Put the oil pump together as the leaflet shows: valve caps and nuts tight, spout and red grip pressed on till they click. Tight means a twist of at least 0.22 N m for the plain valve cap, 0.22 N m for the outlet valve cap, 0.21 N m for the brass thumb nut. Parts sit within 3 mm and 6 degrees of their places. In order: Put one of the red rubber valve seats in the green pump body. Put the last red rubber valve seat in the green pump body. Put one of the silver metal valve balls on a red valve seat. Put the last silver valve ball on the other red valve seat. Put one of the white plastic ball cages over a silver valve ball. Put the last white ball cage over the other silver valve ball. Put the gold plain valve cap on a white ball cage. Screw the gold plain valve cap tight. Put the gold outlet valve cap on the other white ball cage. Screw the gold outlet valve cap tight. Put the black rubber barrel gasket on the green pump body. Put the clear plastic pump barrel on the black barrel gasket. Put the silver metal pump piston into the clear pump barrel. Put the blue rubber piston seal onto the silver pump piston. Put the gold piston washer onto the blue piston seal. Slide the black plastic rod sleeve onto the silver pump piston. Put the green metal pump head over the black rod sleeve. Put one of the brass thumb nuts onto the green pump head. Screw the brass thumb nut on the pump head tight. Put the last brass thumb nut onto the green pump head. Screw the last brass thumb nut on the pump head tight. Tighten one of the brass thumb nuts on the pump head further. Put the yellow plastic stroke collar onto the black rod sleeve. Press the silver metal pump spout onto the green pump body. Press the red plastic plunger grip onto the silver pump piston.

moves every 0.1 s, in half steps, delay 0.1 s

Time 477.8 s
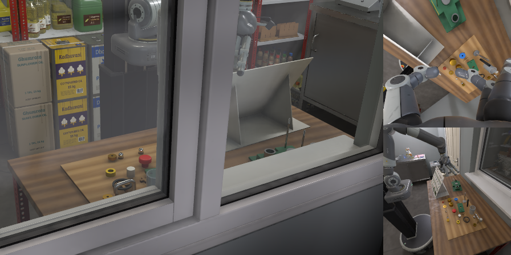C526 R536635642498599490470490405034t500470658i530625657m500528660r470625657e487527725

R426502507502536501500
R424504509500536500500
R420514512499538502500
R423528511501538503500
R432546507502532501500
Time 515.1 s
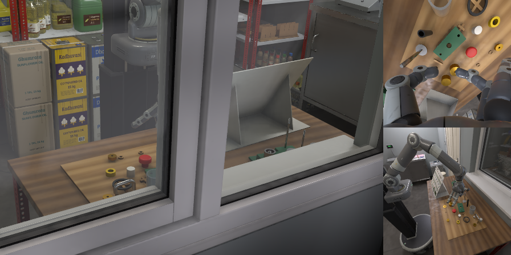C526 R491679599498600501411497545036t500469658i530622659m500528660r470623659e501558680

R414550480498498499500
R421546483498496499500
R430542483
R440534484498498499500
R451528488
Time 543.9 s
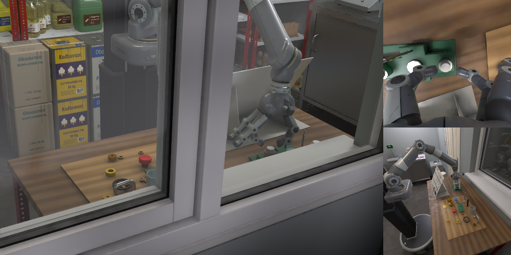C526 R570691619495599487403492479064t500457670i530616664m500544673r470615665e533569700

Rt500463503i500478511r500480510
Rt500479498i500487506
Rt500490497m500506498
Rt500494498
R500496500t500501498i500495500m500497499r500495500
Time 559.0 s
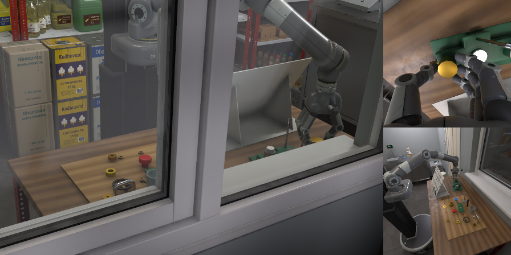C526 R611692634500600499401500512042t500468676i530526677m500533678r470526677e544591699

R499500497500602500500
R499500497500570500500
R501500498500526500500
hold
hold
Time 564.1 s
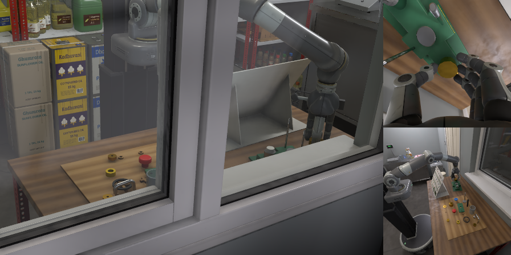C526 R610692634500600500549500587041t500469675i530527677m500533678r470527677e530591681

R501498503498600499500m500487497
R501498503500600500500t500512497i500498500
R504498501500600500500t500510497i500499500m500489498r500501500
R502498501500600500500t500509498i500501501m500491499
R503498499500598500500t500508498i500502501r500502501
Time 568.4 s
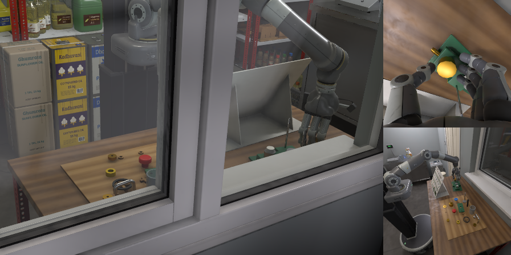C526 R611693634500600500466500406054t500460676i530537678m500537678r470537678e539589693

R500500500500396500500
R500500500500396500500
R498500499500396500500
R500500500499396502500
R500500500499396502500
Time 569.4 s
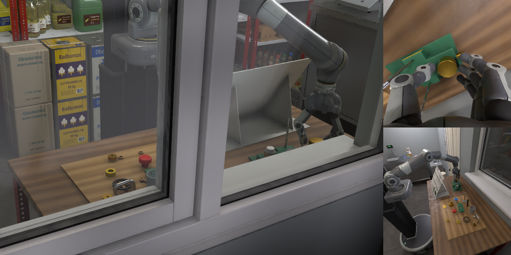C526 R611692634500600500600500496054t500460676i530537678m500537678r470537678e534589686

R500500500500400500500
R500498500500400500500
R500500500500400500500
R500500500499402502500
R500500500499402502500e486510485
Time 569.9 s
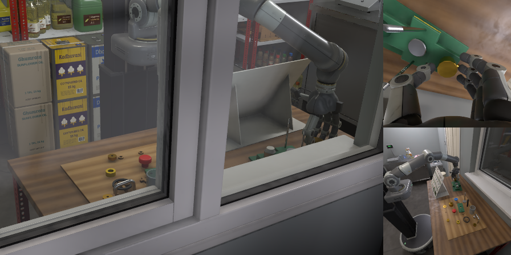C526 R611692634500600500552500585054t500460676i530537678m500537678r470537678e531590682

R502500501500400500500
R498500499500400500500
R500500500500420500500e488510486
R500500500500460500500
hold
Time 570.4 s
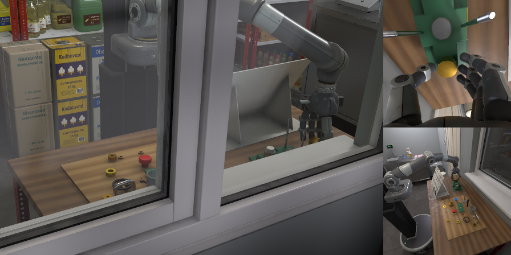C526 R611693634500600500480500598054t500460676i530537678m500537678r470537678e528593678

hold
hold
Rt500505500i500494500m500494500r500495500
hold
R500498500500502500500t500505500m500494500r500495500
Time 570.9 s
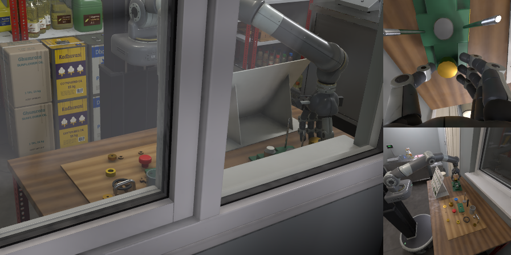C526 R611693634500600500480500598048t500462676i530533678m500534678r470534678e528593678

R500498500500508500500t500505500i500495500m500499500r500495500
R500500500500544500500t500505500r500496500e507492511
R500500500500582500500t500503499i500498499m500497499r500499500
R502500501500598500500t500508498i500497499m500492498r500498499
R500500500501600498500t500513496i500495498m500489497r500495498
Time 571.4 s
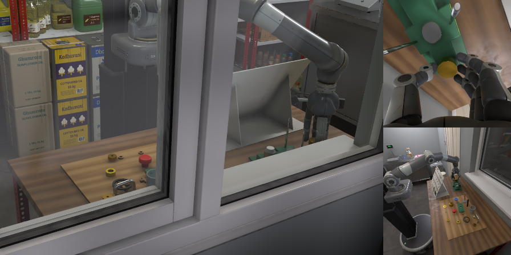C526 R611693634500600500532500595044t500466676i530528678m500534678r470529678e530591680

R500498500501600498500t500514495i500494498
R502498501500600500500t500515496i500494499m500487497r500494499
R502498501500598500500
R502498501500598500500t500513497m500486497
R502498501500600500500t500512497
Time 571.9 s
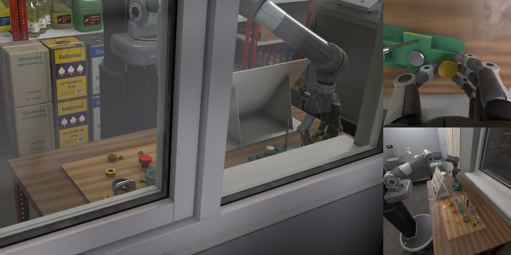C526 R610693634500600500596500529042t500468675i530521676m500534678r470523676e532590683

R503498499500600500500t500510497i500501500m500489498r500501500
R503498499498600499500t500508498i500502501m500490498r500503501
R503498499498600499500t500507499i500503501
R503498499500600500500r500503501
R501498496500602500500t500507498
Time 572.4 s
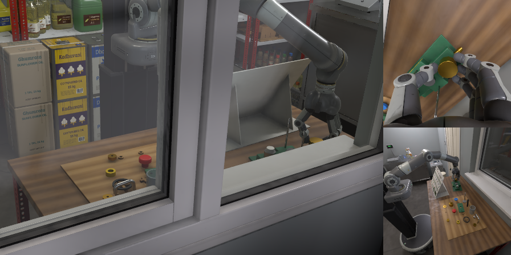C526 R611693634500600500578500438043t500467676i530523677m500533678r470525677e535589687

R501500498500604500500i500501500
R499500497500606500500
R499500497500606500500t500508498
R499500497500604500500t500509498
R499498497500604500500t500510498i500499500r500499500
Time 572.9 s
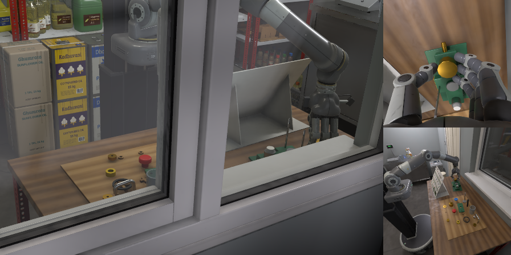C526 R611693634500600500489500401043t500467676i530524677m500533678r470526677e538589691

R499498497500606500500m500490498
R499500497500606500500
R496500499499604502500
R496498499499604502500
R498500499498604499500t500508498i500501500m500491498
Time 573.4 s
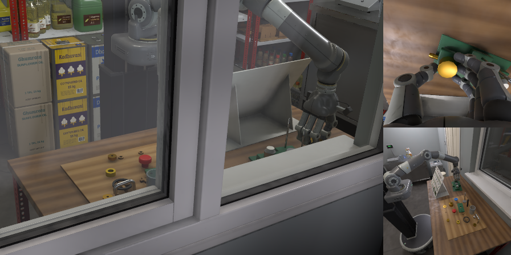C526 R611693634500600500410500456043t500467676i530523677m500533679r470525677e542590696

R496500499498604499500r500501500
R496500499500606500500t500507498m500492499
R498500499500606500500m500491498
R497500501500604500500
R497500501500582500500t500508498
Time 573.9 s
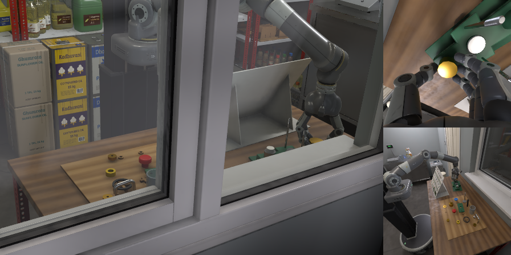C526 R611693634500600500410500544043t500467676i530524677m500533679r470526677e544591700

R497500501500540500500
R497500501500510500500t500509498r500499500
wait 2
Rt500505499m500495499
Rt500501500m500499500r500501500
Rt500499500i500502500m500501500r500502500
R499500502500490500500t500497500i500503500m500503500r500504500
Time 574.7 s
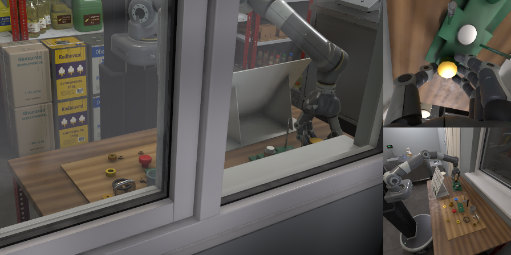C526 R611693634500600500426501567045t500466676i530524677m500534679r470525677e546592702

R500500500500454500500t500496500i500505500m500504500r500505500
R500500500500416500500t500494500i500510501m500506500r500509501
R500498500500400500500t500496500i500510501m500502500r500508501
R500498500500396500500t500498500r500507501
R500500500500398500500
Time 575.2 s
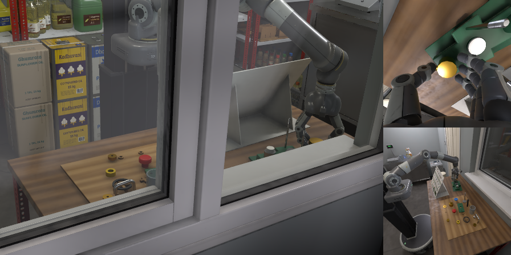C526 R611693634500600500401500510055t500460676i530535678m500538679r470535678e543590698

R498500499500398500500i500502500
R500500500500398500500
R500498500499398502500
R500498500499398502500
R500500500500398500500
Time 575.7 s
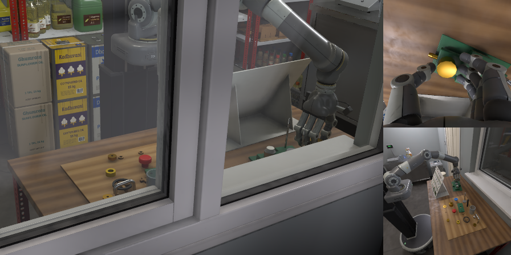C526 R611693634500600499437499423054t500460676i530537678m500538679r470537678e540589694

R500500500502398501500
R498500499502396501500
R500500500500396500500
R500498500500398500500
R499500502500398500500
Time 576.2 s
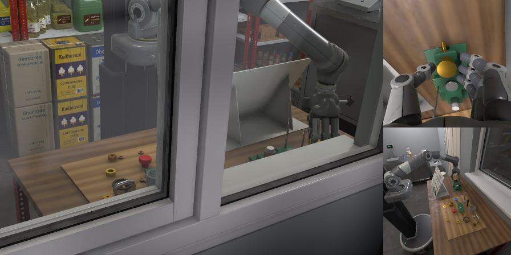C526 R611693634500600500530500405054t500460676i530537678m500538679r470537678e537589690

R498502499500398500500
R498500499500398500500
R500500500500398500500
R500500500500398500500
R500500500500398500500
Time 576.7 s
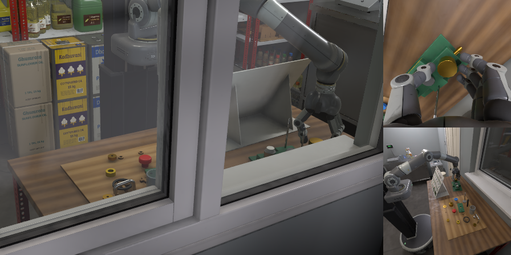C526 R611693634500600500596499473054t500460676i530537678m500538679r470537678e534589686

R500500500499398502500
R500500500499398502500
R500500500500398500500
R500498500500404500500
R500498500500442500500
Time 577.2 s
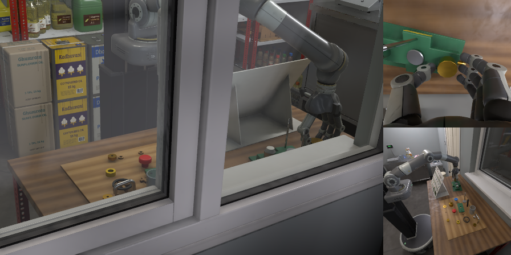C526 R611693634500600500576500565054t500460676i530537678m500538679r470537678e531590682

R500500500500482500500
hold
hold
Rt500505500i500496500m500495500r500495500
Rt500506500i500495500m500494500
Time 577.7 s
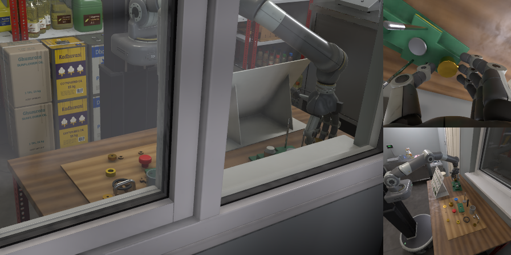C526 R611693634500600500564500576053t500461676i530537678m500537679r470537678e531590682

Ri500495500m500494500r500495500
R500500500500508500500t500506500i500495500m500494500r500495500
R500500500500544500500t500501499i500499500m500498499r500499500
R500500500500584500500t500510497i500496499m500493498r500496499e504500506
R500500500500600500500t500519494i500492498m500489497r500492498
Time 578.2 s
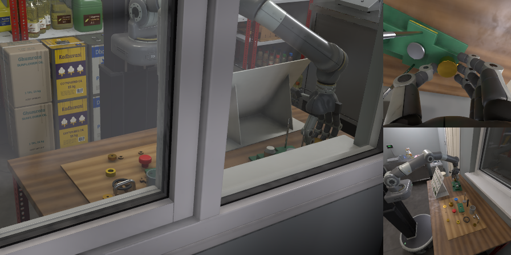C526 R611693634500600499586500551044t500465676i530531678m500533679r470530678e532590683

R498498499500602500500t500523492i500490497m500487496r500490497
R500498500500604500500t500520494i500493498r500493498
R504498501501604498500i500496499m500484496r500496499
R504496499501602498500t500515496i500500501m500485497r500499500
R504498499500602500500t500513497i500501501m500487498r500501501
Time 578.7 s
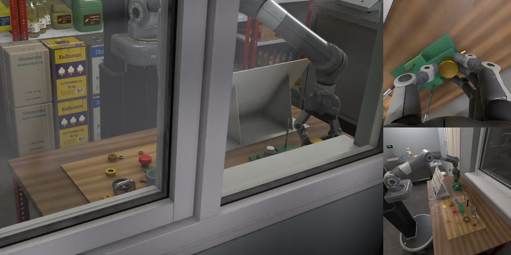C526 R610693634500600500590500456042t500469675i530522675m500534678r470521675e534589686

R504498499500602500500t500511497i500502501m500488498r500502501
R503498497500602500500t500510497i500503500m500489498r500503501
R503498497500602500500t500509498i500503501m500490498r500503501
R501498496500602500500t500508498i500503501m500491498
R501498498498604499500m500490498
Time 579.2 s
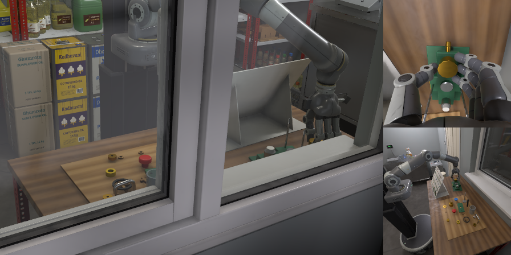C526 R611693634500600500514500401043t500467676i530525677m500534679r470524677e537589690

R501498498498604499500r500501500
R501498496500602500500
R501498496500602500500
R499500497500604500500
R499500497500604500500
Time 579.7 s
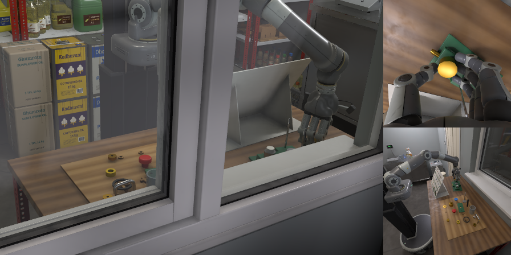C526 R611693634500600500425500434043t500467676i530526677m500533679r470525677e541590695

R497500497500602500500
R499500497500594500500
R498500499500560500500
R497500497
hold
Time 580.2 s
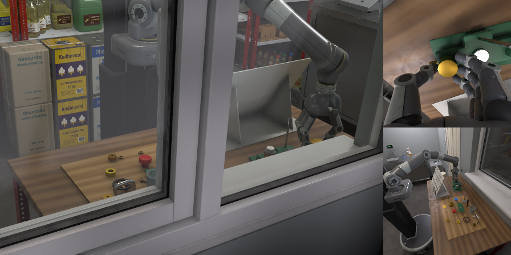C526 R611693634500600500400500493043t500467676i530526677m500533679r470525677e543591698

hold
R497500497500522500500t500511498i500499500m500490498r500499500
R497500497500544500500t500519494i500495498m500486496r500495498
R496500499500552500500t500524492i500492498m500483496r500492498
R494500498499552502500i500493498m500482495
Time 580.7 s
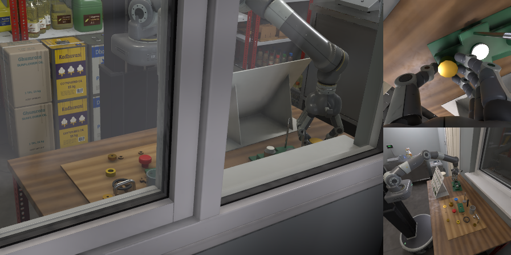C526 R611693634500600500401500515041t500469676i530524676m500533679r470523676e544591699

R495498496500554500500t500523492i500495499m500480495r500495499
R493498496500554500500t500523492
R492498498500554500500m500479495
R492498498498552499500
R492498498500534500500m500478494
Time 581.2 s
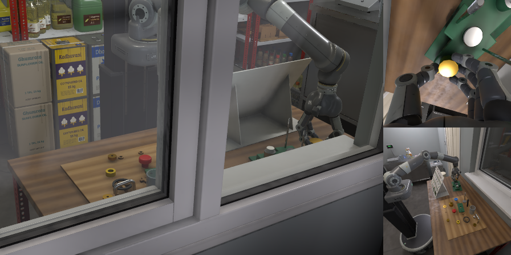C526 R612693634500600500422500562041t500470676i530518675m500534679r470517675e546593702

hold
R493500502
hold
Rt500517494i500501500m500483496
R493500502500504500500t500506498i500501500m500494499
Rt500499500m500501500r500501500
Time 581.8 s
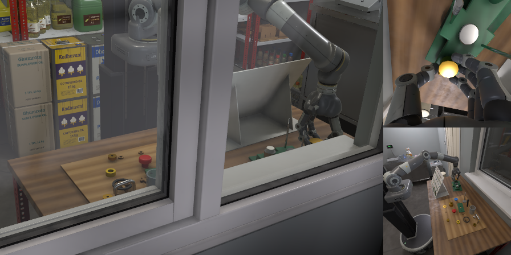C526 R611693634500600500426500567042t500470676i530518675m500534679r470517675e546593701

Rt500498500i500502500m500502500r500502500
R496500501500500500500t500498500i500503500m500504500r500504500
Rt500497500i500505501m500505500r500505501
Rt500489500i500517502m500510499r500518502
Rt500488499i500517502m500506499r500518502
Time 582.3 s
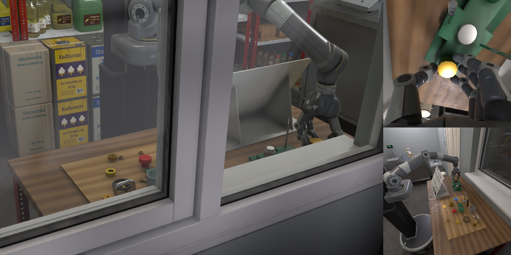C526 R611693634500600500426500567053t500464676i530525676m500540679r470524676e546593702

R498496499t500492500i500515502m500501499r500516502
R498480499500498500500t500498500
R500460500r500504501
R499442502i500502500e491470501
R496434501m500499500e487464502
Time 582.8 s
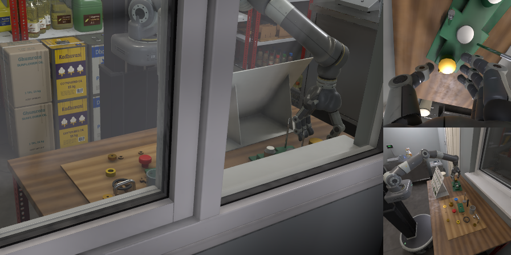C526 R611687634500600500426500567062t500457676i530539678m500542678r470539678e545590702

R488428498500496500500r500501500
R480428498499492502500
R469434498501490503500
R458446495502486501500
R443464494500480500500
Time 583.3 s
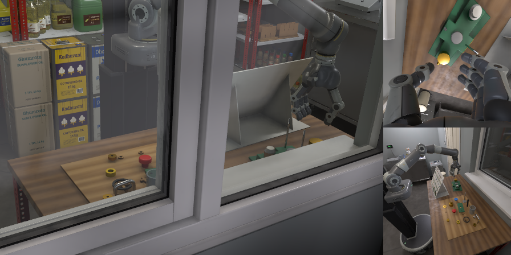C526 R604667633500600500420500560061t500457676i530540678m500541678r470540678e539575704

R433484493500476500500
R428498493501476503500
R427508493501476503500
R423514492500474500500
R418516492500472500500
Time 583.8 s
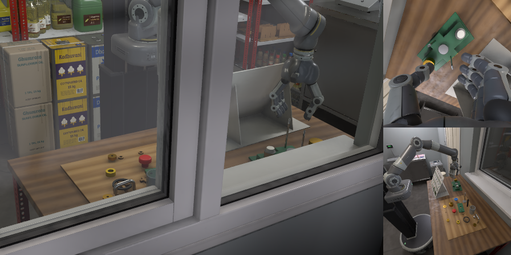C526 R584667631501600500408501540061t500457676i530540678m500541678r470540678e530561705

R415520491499470502500
R413522490499470502500
R410522492502468501500
R406522490502468501500
R401522488500466500500
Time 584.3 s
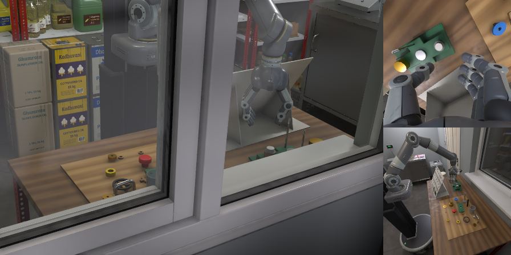C526 R559673628500600500401500510061t500457676i530540678m500541678r470540678e519553702

R398524490499464502500
R400524490499466502500
R404524490500468500500
R407522488500470500500
R408520491502470501500
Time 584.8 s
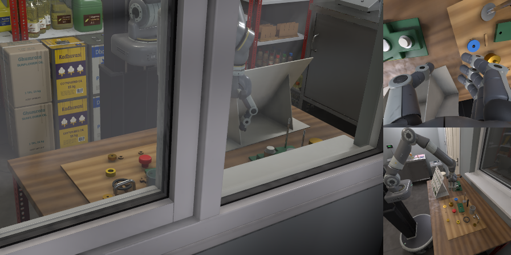C526 R533680624501600499403500478061t500457676i530540678m500541678r470540678e506547696

R410522492501468503500
R409522489499468502500e450492473
R411522490500470500500e447494474
R413520490500470500500
R427518493500474500500
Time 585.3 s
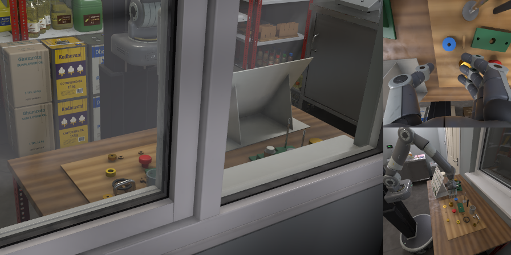C526 R510685622500600500412500452061t500457676i530540678m500541678r470540678e496546691

R439516495500480500500
R447520495500482500500
R453522495500484500500
R467522498500490500500
R482520498500494500500
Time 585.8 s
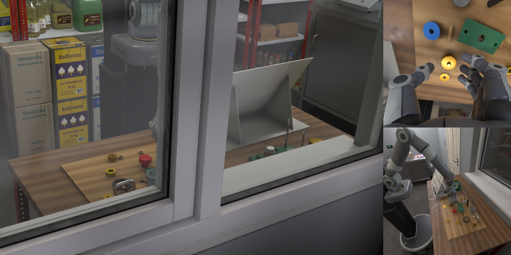C526 R494691620501600500423500436061t500457676i530540678m500541678r470540678e486547684

R492514499
hold
hold
hold
R500512500
R502524501
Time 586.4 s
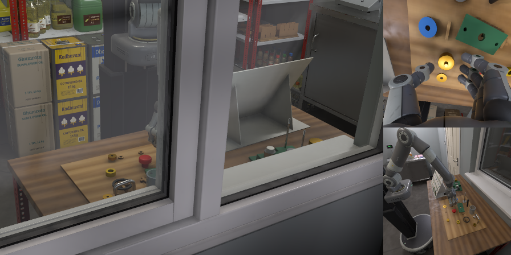C526 R493693620500600500424500435061t500457676i530540678m500541678r470540678e486549683

R502530501
R500528500
R498524499
R500518500
R499512502
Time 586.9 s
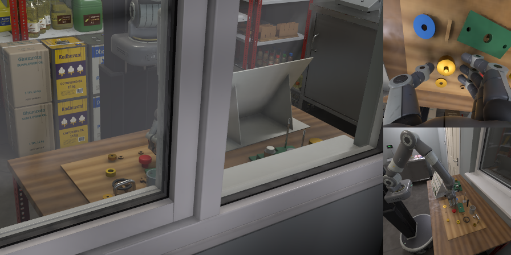C526 R493701620500600500424500435061t500457676i530540678m500541678r470540678e487553679

hold
hold
hold
Rt500508500i500492500m500491500r500492500
Rt500512500i500488500m500488500r500488500
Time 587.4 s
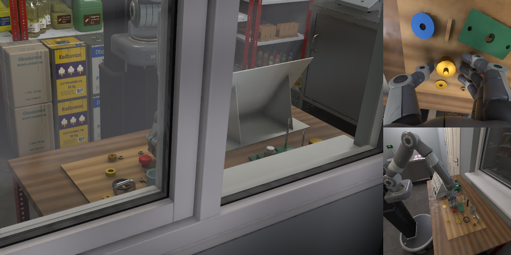C526 R493702620500600500424500435058t500458676i530539678m500540678r470539678e487553678

Rt500502500i500499500m500499500r500499500
Rt500507498i500498499m500498499r500498499
Rt500510497i500497499m500497499r500497499
Rt500517495i500491498m500490498r500490498
Rt500514497i500492499r500492499
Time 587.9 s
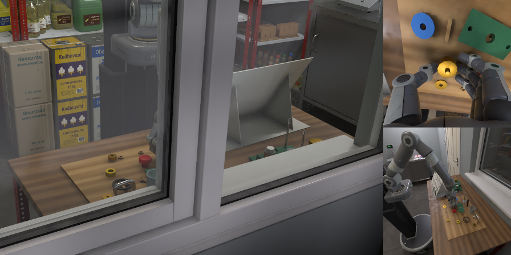C526 R493702620500600500424500435042t500468674i530530677m500534678r470530677e487553679

Rt500512497i500494499m500489498r500494499
R500492500i500496500m500487498r500496500
R500476500t500511498i500497500m500485497
R506460500500490500500i500497500r500498500
R515448499499478502500m500483496
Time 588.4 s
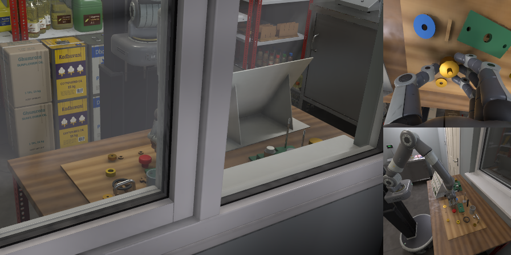C526 R494697620500600500426500433041t500471675i530523676m500536679r470523676e486550681

R528448499499462502500t500508498m500486497
R538452500500448500500t500505499i500502501m500488498r500501501
R542456499502440501500t500503499i500503501m500489498r500502501
R542456499502436501500t500502500i500504501m500490498r500503501
R542458499500436500500t500502500
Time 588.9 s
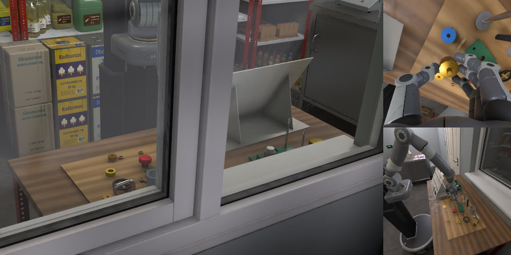C526 R504684620500600500467500406042t500470675i530525677m500535679r470524677e485545687

R540458499500438500500t500502500
R540458500502438501500i500502500m500492498r500502500
R543456497500438500500
R547454498501436498500
R546454500502432501500m500491498
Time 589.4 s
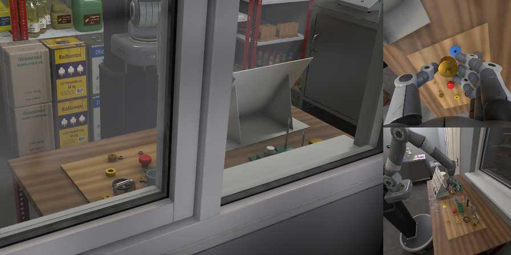C526 R515672620500600500527500404043t500468676i530527677m500534679r470527677e483542691

R545456498500434500500t500506498i500499500r500499500
R544462500500438500500
R542472501502438501500m500491498
R542482499502438501500i500499500m500490498
R543490497500438500500
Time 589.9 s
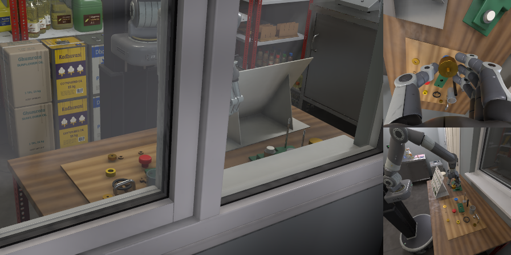C526 R527663620499600500578501437042t500469676i530526677m500534679r470526677e483542691

R543496497500436500500
R542500499500438500500
R538500500501444498500e498514480
R536498499501448498500
R532498500500450500500
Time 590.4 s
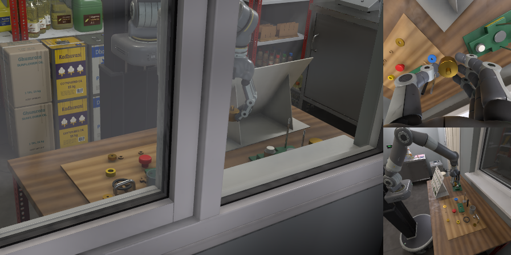C526 R538663620500600500599500489042t500469676i530526677m500534679r470526677e484545686

R534500500500452500500
R534504500500452500500
R534508499498450499500
R534518499498448499500
R538522500500446500500
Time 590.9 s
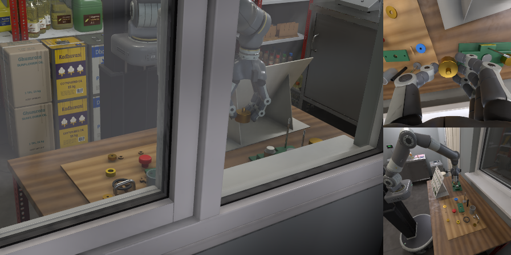C526 R547665620500600500595500532042t500469676i530526677m500534679r470526677e486549683

R540526500500442500500
R542528499500440500500
R542528499500438500500
R542528499498438499500
R542528499499438497500
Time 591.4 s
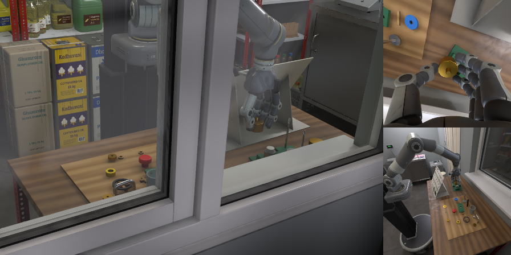C526 R559673619499600500557501582042t500469676i530526677m500534679r470526677e491559675

R542528501500438500500
R540528499500440500500
R536530499498448499500
R527532500498458499500
R519532500500472500500
